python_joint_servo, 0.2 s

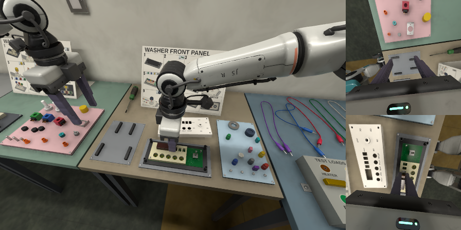R joints 108 8 -111 95 -72 71 -3, 409 14 44, 0 0 -100, -99 10 0, 13. L joints 125 54 -118 98 -70 88 -57, 462 305 148, 0 0 -100, 99 -10 0, 77. Torso joints 279. Base. Camera 151 3 451, 71 3 -70, 4 -100 0
right.servo_j([1.893, 0.138, -1.937, 1.662, -1.263, 1.236, -0.054])
right.gripper.move(0.013)
left.servo_j([2.176, 0.936, -2.058, 1.711, -1.225, 1.545, -0.987])
left.gripper.move(0.077)
torso.move(0.279)
base.move(0.000, 0.000, 0.000)

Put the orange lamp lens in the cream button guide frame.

right.servo_j([1.892, 0.138, -1.938, 1.663, -1.265, 1.235, -0.053])
right.gripper.move(0.028)
